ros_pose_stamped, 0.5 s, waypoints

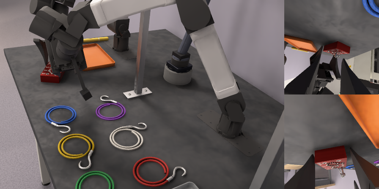R 352 -241 778, 34 47 -81, -82 58 0, 75. L 383 -71 837, -16 -74 -65, 98 -16 -5, 45. Camera 655 660 1274, -51 -67 -55, -83 56 9
right_pose: {position: {x: 0.3523, y: -0.2405, z: 0.7776}, orientation: {x: -0.438, y: 0.846, z: 0.140, w: 0.271}}
right_gripper: {position: 0.0750}
left_pose: {position: {x: 0.3829, y: -0.0711, z: 0.8365}, orientation: {x: 0.686, y: 0.596, z: -0.335, w: 0.251}}
left_gripper: {position: 0.0450}

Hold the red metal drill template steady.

right_pose: {position: {x: 0.3551, y: -0.2402, z: 0.7772}, orientation: {x: -0.439, y: 0.844, z: 0.138, w: 0.275}}
left_pose: {position: {x: 0.3830, y: -0.0713, z: 0.8367}, orientation: {x: 0.685, y: 0.596, z: -0.335, w: 0.251}}
